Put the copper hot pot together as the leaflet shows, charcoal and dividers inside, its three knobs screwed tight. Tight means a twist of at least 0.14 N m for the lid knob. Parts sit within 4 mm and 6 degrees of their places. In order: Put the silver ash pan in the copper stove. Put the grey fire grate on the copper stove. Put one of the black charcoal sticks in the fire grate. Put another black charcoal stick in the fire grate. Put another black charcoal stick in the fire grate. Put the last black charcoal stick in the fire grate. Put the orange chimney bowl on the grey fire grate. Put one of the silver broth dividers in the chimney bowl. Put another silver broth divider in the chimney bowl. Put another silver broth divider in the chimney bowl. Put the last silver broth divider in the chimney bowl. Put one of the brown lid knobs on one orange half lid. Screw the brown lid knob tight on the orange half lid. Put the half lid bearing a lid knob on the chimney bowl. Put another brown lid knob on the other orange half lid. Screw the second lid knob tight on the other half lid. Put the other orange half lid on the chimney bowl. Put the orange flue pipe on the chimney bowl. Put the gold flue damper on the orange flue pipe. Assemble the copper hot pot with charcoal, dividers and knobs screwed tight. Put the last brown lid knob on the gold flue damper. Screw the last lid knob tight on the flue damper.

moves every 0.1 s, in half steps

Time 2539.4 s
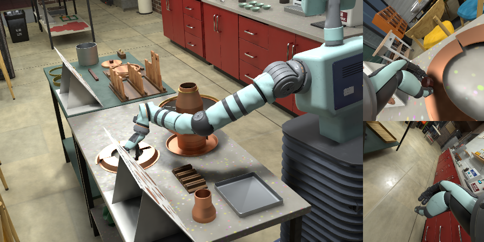C526 R655712780501600500475500597014t512526604i518553606m504553605e723644722 L434724629500600501562499578021t512478605i518443606m503446606e506673599

L504496499497488499500t501497499i500504499m500501499
Lt502489496i499508497m500503498
L503498498500508500500t502480494i499510496m500504497
L502498499500522500500t502481494i499511496m500505498
L502498499500538500500i500513496
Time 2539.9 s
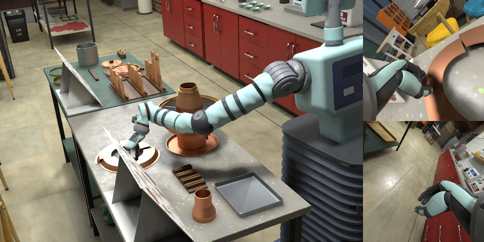C526 R656712779500600500475500597014t512526604i518553606m504553605e723643722 L434725630501600500564500577018t513477604i518445605m503448604e506673598

L502498499500552500500t501483495
L502498499500562500500
L502498499501566502500
L503498498503566501500
L503498498502564499500e502472448
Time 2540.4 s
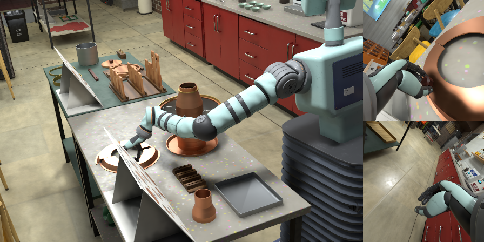C526 R656712779500600500475500597014t512526604i518553606m504553605e723643722 L434725630500600500595500530017t513476604i519445605m503449604e507669582

L502498499500564500500
L502498499502566499500
L501498497502566499500
L501498497502564499500
L501498497502564499500
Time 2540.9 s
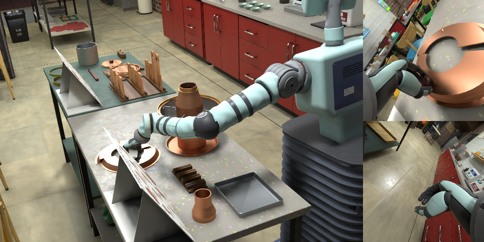C526 R656712779500600500475500597014t512526604i518553606m504553605e723644722 L434725630500600499595499469017t512476604i519445605m503449604e508662572

L501498497503564501500
L501498497501552502500t501491498i499507498m501503499
L501496497500526500500t500499500i500501500m500501500
Lt500501500i500499500m500499500
Lt500501500i500499500m500498500
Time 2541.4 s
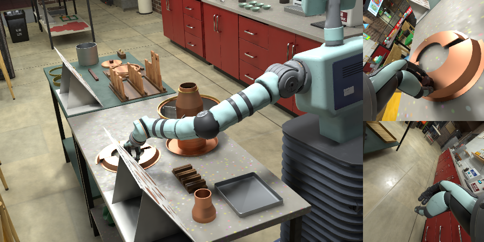C526 R656712779500600500475500597014t512526604i518553606m504553605e723644722 L434725630500600500578500437019t513478604i519443606m503448605e508662571

Lt499502500i500498500m500497500
Lt500502500i500498500m500497500
Lt500505500i500494500m500492500
Li499496500
hold
L502496499500492500500
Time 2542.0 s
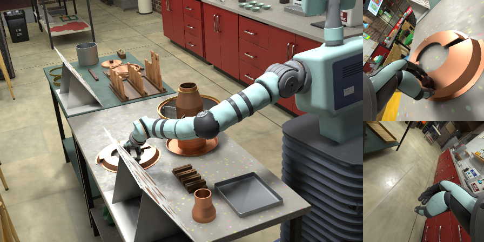C526 R656712779500600500475500597014t512526604i518553606m504553605e723644722 L434725629500600500578500437032t513483604i518438606m503439605e508662571

L503496501500460500500
L504494502500426500500
L505494504500410500500m500499501
L503496501501404502500
L500496500501402502500
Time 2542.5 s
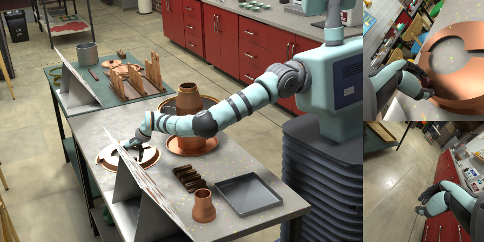C526 R656712779500600500475500597014t512526604i518553606m504553605e723644722 L435725630501600500599499489033t513483604i518438606m503438605e507663575

L500496500498402501500t500498500i500503500m500503500
L503496501497402499500t500492500i500509500m500508500
L503496501497408499500t500496500i500505500m500504500
L506498501497440499500t501493499i499504499m501502499
L506498501t501488497i499505498m501502498
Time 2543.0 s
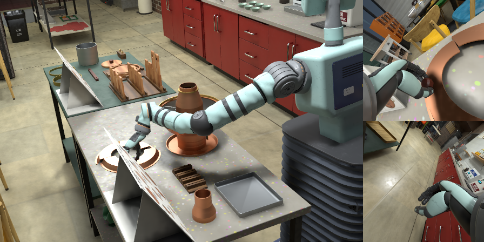C526 R655712780501600500475500597014t512526604i518553606m504553605e723644722 L434724630500600500570500572023t513479604i518443606m503443605e505671595

Lt501486496i499508497m500503498
L503498498500502500500
L502498499500514500500t501487496i500511497m500505499
L502498499500530500500t501487496i500512497
L502500499500546500500
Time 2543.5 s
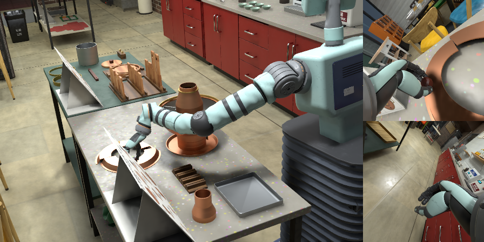C526 R656712779500600500475500597014t512526604i518553606m504553605e723643722 L435724630500600500576500564019t513476604i518443605m503445604e506671592

L502500499500560500500
L502500499500566500500t502485495i499513496
L501500497502566499500
L501500497502568499500
L502500499500568500500
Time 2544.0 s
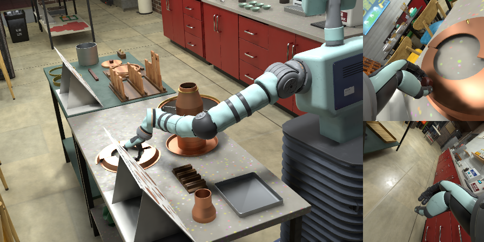C526 R656712779500600500475500597014t512526604i518553606m504553605e723644722 L435725630500600500599500515019t513476603i517444605m503445604e507665577

L502500499502566499500
L502500499502566499500
L501500497502568499500
L501500497502564499500t501488497i500510497m500503499
L501498497501540502500t500495499i500504499m500501500
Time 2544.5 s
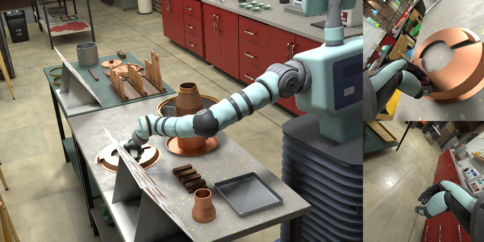C526 R656712779500600500475500597014t512526604i518553606m504553605e723644722 L435725630500600500585500447019t513476603i517444605m503445604e507660571

L499496498501514502500t500501500i500499500m500499500
Li500499500
Lt500501500i500498500m500498500
Lt500501500i500497500m500497500
Lt500503500i500496500m500496500
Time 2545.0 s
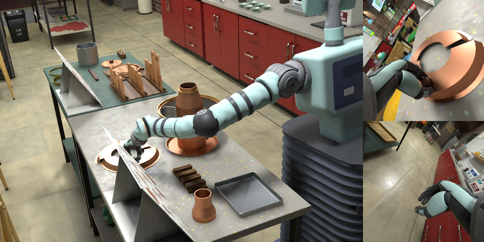C526 R656712779500600500475500597014t512526604i518553606m504553605e723644722 L435725630500600500582500442025t513479604i518441605m503443604e507660571

Li500498500
L502498499500496500500
L504498499499464498500t500502500m500498500e502512503
L504496499499424498500i500499500
L502494499500404500500t500502500
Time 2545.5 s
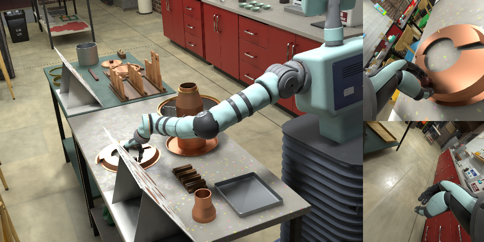C526 R656712779500600500475500597014t512526604i518553606m504553605e723644722 L435725630501600500597499477030t513482604i518439605m503439604e508662572

L500494500501398502500t500502501m500499501
L500496500499396503500
L500496500498396501500t500499500i500501500m500501500
L502496499497396499500t500493500i500507500m500507500
L503496501497400499500m500506500
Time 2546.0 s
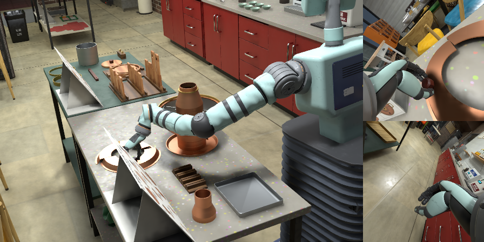C526 R655712779501600500475500597014t512526604i518553606m504553605e723644722 L434724630501600501572499569026t512481604i518442605m503442605e506671591

L504498502497434499500t501494499i500502500m500501500
L506498501497476499500t501489497i500503499m500500499
L503496498498494501500t502484495i499508497m500502498
L502496496498500501500t501487496i499509497
L501498497500512500500t501485496i499513496m500506499
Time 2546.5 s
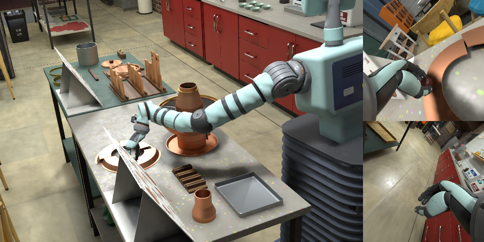C526 R656711779500600500475500597014t512526604i518553606m504553605e724643722 L435725630500600500558500581019t513475603i517442605m503444604e506673601

L502498499500528500500t501486496
L502498499500546500500
L502500499500562500500m501504499
L502498499501568502500
L502498499502570499500
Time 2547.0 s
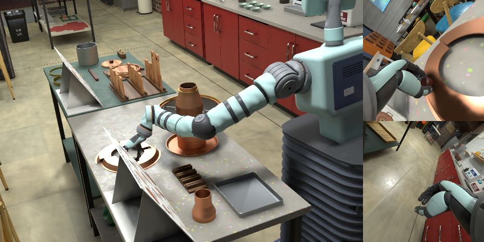C526 R656712779500600500475500597014t512526604i518553606m504553605e723643722 L435725630500600499591500541019t513475604i517443605m503445605e506671587

L502500499502570499500
L502500499502570499500
L502498499502570499500
L502498499503570501500
L502500499502570499500
